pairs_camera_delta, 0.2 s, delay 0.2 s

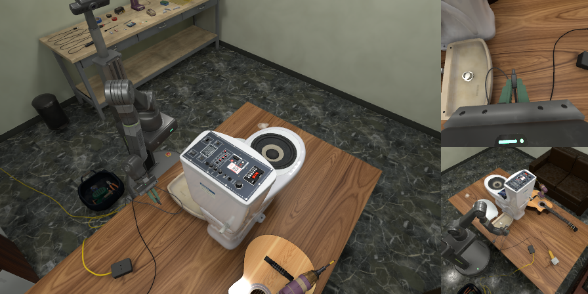R -331 267 1324, 43 82 39, -66 58 -49, 10. Camera 1351, 1 -64 -77

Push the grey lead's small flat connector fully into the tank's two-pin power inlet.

position x=+0 y=-22 z=-27 rotation rx=-0.1 ry=+0.0 rz=+0.1 grip=-10
